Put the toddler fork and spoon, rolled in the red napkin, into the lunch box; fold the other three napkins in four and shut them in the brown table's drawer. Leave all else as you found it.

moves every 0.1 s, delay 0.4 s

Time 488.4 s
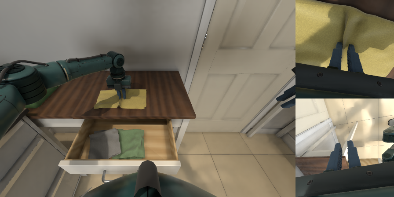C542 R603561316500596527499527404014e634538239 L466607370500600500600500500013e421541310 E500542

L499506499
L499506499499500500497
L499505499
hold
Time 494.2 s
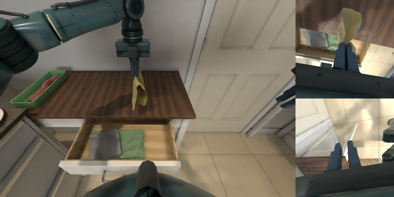C542 R603562316500596526499526404014e635538239 L489562352500600496600500500002e430518309 E500542

L523501483e514497501
L523501483499500500500e515495500
L522501483
L522502483
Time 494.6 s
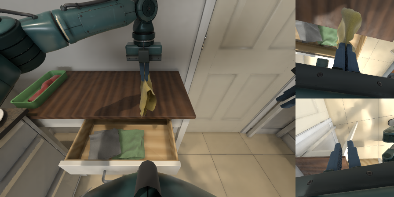C542 R603562316500596527499527404014e635538239 L499562345501600496600499500002e434518310 E500542

L522502484
L521502484
L521501484499501500500
L519501485
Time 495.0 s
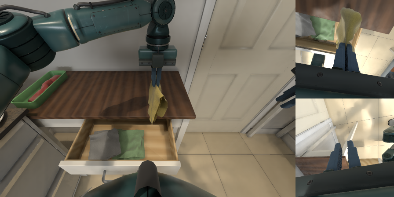C542 R603562316500596527499527404014e635538239 L509563337500600495600500500002e440517310 E500542

L518501487
L517501487
L516501488
L514501489
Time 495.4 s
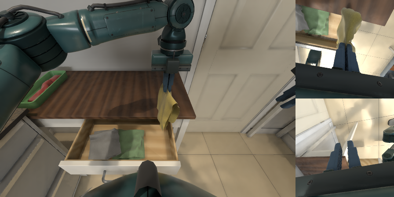C542 R603562316500596527499527404014e635538239 L518563330500600494600500499002e447517310 E500542

L512501491499499500500
L510501493e508496497
L508501494e507497498
L505500497
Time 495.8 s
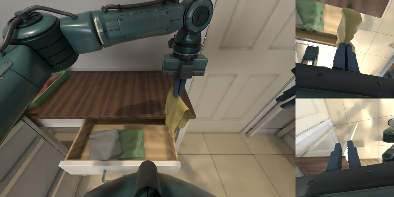C542 R603562316500596527499527404014e635538239 L526564324500600494600500499002e453517309 E500542

hold
L500500500
hold
hold
